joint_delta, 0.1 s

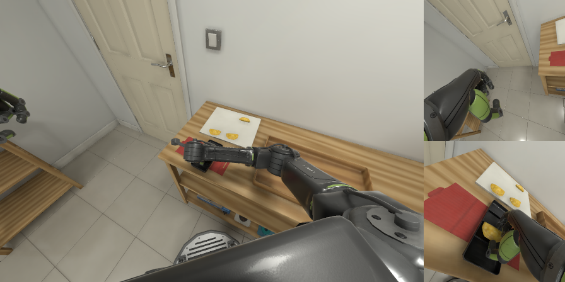R joints 51 19 -76 98 18 -108 110, 469 -84 10, 1 1 -100, 73 -68 0, 15, tips 17 26 106, 17 68 107, 6 45 65, -10 42 58, -22 41 52. L joints -2 111 29 120 98 -71 41, 402 332 376, 0 1 -100, -100 0 0, 15, tips 17 -26 107, 18 -68 108, 6 -43 74, -10 -40 66, -22 -39 60. Torso joints 449. Base. Head -14 50. Camera 97 -17 594, 62 -16 -77, -24 -97 0

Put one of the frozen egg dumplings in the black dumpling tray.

R500500500500500500500485t500503500i500498500m500500500r500500500l500500500 L500500500500500500500499t500500500i500500500m500500500r500500500l500500500 B500500500 E501500
